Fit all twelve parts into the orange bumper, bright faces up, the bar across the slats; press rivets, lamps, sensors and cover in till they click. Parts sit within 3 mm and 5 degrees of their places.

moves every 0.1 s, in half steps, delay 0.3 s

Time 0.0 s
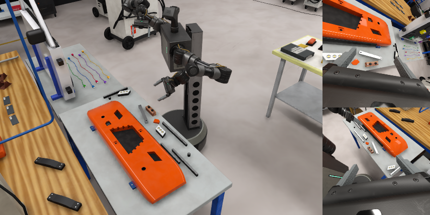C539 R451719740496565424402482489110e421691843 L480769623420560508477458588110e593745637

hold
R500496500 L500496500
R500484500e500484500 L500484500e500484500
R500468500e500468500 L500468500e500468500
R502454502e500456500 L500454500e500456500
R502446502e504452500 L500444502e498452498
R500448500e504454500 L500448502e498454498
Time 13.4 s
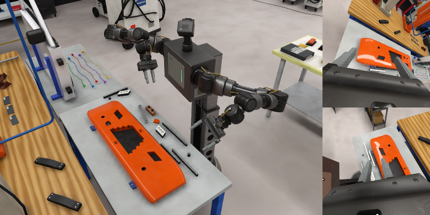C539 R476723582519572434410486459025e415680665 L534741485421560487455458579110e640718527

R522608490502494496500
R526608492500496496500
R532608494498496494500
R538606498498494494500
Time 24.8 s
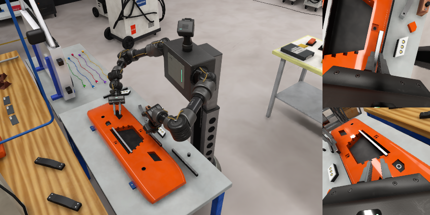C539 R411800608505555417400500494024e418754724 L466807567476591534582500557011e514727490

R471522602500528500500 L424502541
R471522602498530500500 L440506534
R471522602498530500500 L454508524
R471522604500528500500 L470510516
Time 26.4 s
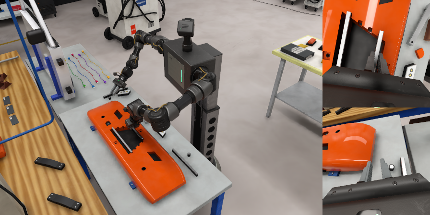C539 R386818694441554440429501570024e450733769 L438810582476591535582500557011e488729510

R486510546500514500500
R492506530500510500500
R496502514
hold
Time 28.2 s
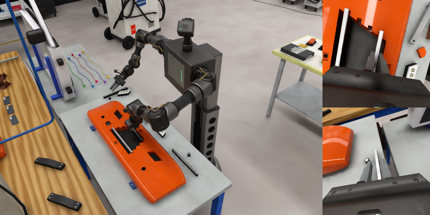C539 R381824713431555452443501582024e452734771 L438813582478591534583499556011e488730511

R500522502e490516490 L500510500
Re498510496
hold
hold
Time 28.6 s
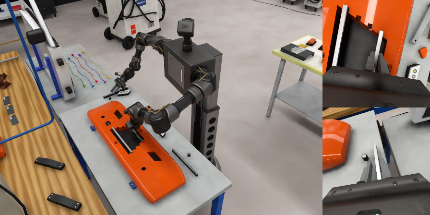C539 R381830713431554452443500582024e450739769 L438816582477591535583499556011e489733510

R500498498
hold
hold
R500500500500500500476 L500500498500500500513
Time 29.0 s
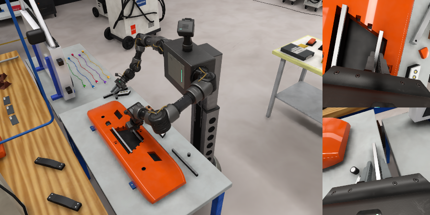C539 R381831713431554452443500582024e451739769 L438816582477591535583500556011e489733510

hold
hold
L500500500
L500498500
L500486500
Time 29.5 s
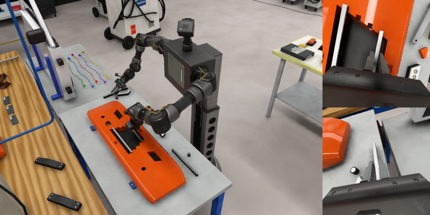C539 R381831713431554452443500582012e451739769 L438816582477591535583499556021e489733510

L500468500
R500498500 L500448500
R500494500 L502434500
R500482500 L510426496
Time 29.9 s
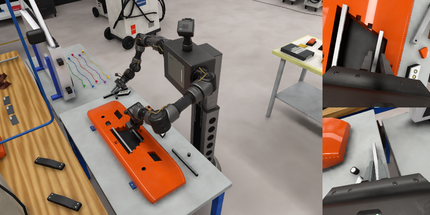C539 R381831713431554452443500582011e451739769 L438814582477591535583499556024e489731510

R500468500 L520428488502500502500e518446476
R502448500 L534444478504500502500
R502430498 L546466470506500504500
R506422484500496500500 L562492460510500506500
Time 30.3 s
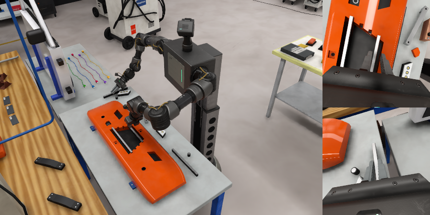C539 R381830713431554452443500582011e451738769 L439803582477591535583500556024e489724508

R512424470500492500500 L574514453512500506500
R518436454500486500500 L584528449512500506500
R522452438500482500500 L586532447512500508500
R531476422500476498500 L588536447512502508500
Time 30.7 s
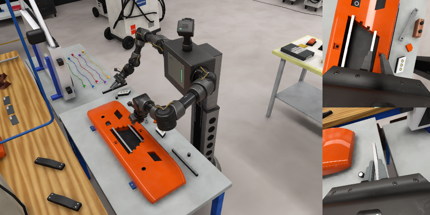C539 R382815711432554451442500581011e453724772 L450795575473588540583500556024e505722495

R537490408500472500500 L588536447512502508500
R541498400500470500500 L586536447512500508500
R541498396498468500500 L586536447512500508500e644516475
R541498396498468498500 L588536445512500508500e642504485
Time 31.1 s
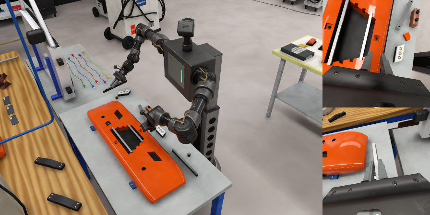C539 R387807697439555443431500572011e452723772 L468802564468583547583500556024e532731483

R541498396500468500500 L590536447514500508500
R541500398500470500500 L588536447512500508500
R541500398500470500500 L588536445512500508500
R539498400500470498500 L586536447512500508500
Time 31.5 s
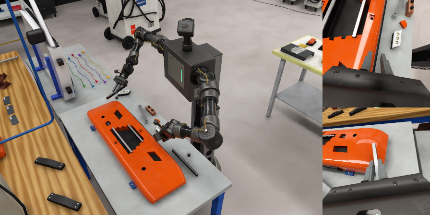C539 R395807676453554430417500556011e449731769 L486809552464576554583500556024e561733480

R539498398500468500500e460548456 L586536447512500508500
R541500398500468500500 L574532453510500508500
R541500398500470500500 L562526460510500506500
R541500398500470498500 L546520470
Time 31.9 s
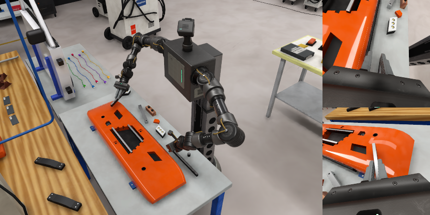C539 R404806655470554422407500536011e442742762 L504817541459569560583500556024e582730483

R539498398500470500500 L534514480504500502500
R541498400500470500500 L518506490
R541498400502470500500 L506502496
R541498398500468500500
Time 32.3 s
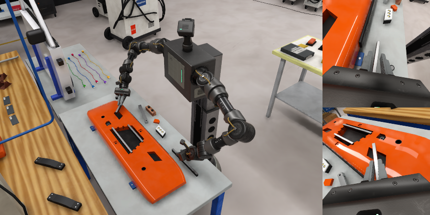C539 R411806636485554417402500518011e435750752 L516821534457564564583500556024e588728485

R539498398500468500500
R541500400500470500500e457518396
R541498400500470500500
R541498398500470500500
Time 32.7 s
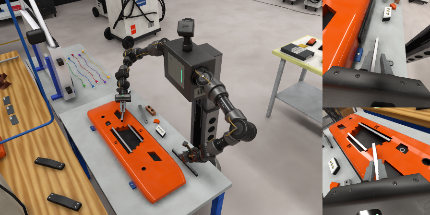C539 R421806613506554416400500492011e424760730 L518822533456563564583500556024e589728485

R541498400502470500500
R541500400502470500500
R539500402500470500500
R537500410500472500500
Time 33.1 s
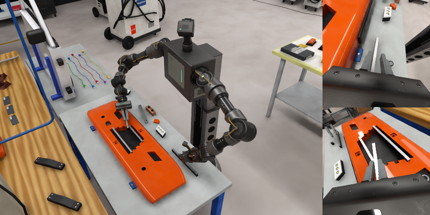C539 R429806592524554420404500471011e417762706 L518822533456563564583500556024e589728485

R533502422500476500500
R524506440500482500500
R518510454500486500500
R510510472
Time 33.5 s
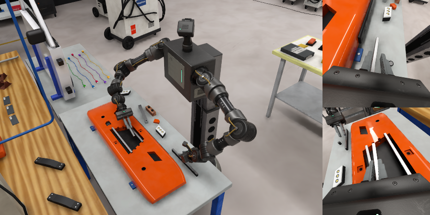C539 R437806572541555427412500452011e415761682 L518822533456563564583500556024e589728485

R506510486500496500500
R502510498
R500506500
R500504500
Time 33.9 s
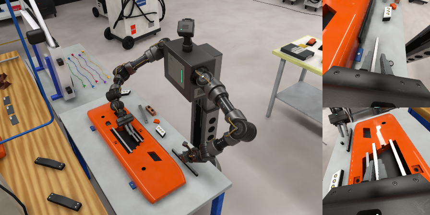C539 R440808564547555430417500444011e416760674 L518822533456563564583500556024e589728485

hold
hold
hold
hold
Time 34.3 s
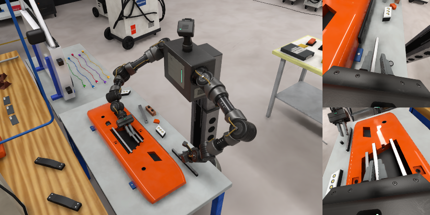C539 R441809563547555431417501444011e416760672 L518822533456563564583500556024e589728485

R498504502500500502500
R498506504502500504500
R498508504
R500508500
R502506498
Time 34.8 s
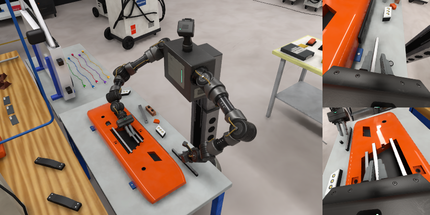C539 R440810563546556431417500444011e416760673 L518822533456563564583500556024e589728485

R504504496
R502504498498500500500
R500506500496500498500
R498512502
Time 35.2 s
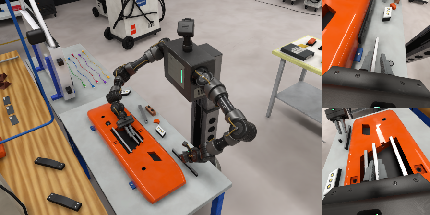C539 R441812563546556431417500444011e416761672 L518822533456563564583500556024e589728485

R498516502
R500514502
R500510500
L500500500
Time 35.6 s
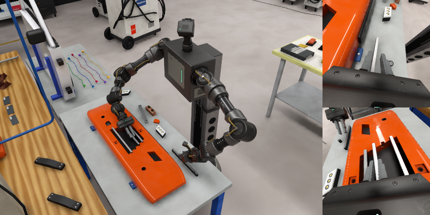C539 R441814563547554430417499444011e417762672 L518822533456563564583500556024e589728485

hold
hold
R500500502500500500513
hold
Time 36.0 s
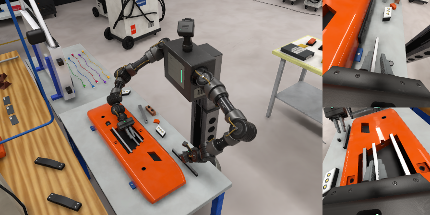C539 R441815563547554430417499444011e418763672 L518822533456563564583500556024e589728485

hold
R500500500
R500494500
R500480500
R500462500
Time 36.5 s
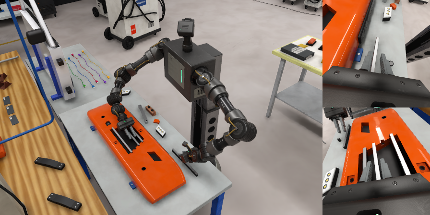C539 R441815563547554430417499444024e418763672 L518822533456563564583500556024e589728485

R500446500
R506440504
R518444512
R534462522502500500500
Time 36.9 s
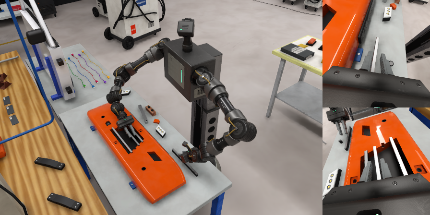C539 R441808563547554430417499444024e416760673 L518822533456563564583500556024e589728485

R548480532
R564506543502500500500
R576532551502500502500
R586548557
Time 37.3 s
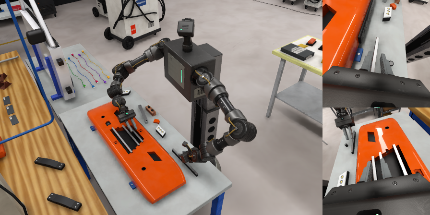C539 R447800567546555431417500444024e414758678 L518822533456563564583500556024e589728485

R588552559502500502500
R586550559
R588550559502500500500
R582548555504500500500
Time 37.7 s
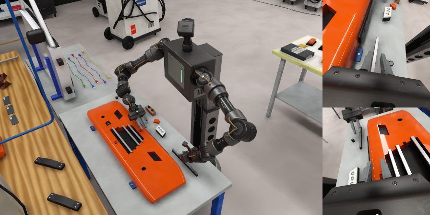C539 R461807577546556431417499444024e417764684 L518822533456563564583500556024e589728485

R570540545
R556532536
R542524526500500502500
R524514516
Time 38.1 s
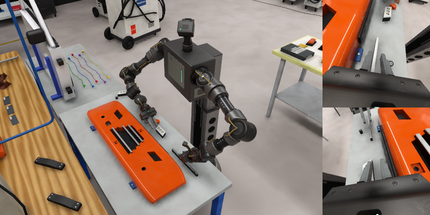C539 R480818589545558432417500445024e425777694 L518822533456563564583500556024e589728485

R510506508
R502502502
hold
hold
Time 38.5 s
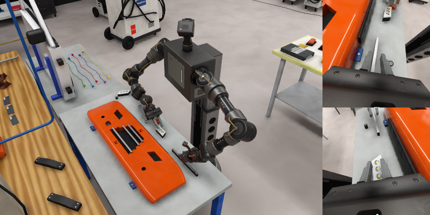C539 R486821593544559432417499445024e428781697 L518822533456563564583500556024e589728485

hold
R500500500500500500528
hold
hold
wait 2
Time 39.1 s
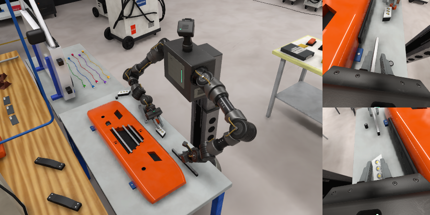C539 R486821593544559432417499445027e428781697 L518822533456563564583500556024e589728485

hold
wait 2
R500506500
R500514500502500498500
R500524500
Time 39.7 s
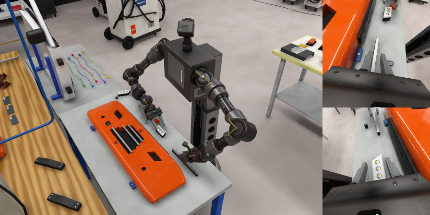C539 R486821593544559432417499445052e428781697 L518822533456563564583500556024e589728485

R500530500
R500530502
R502524502
R500514500
